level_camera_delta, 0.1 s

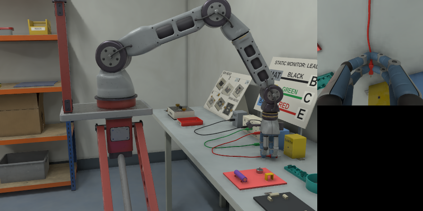R 435 452 1179, 0 100 0, 12 0 99, 0, tips 19 -3 146, 18 6 146, -18 12 145, -18 -8 145. Base. Camera 467, 0 20 98, 100 2 0

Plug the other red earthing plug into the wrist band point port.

R500489502500499500500t500541464i500447446m500448453r500550452 B500500500
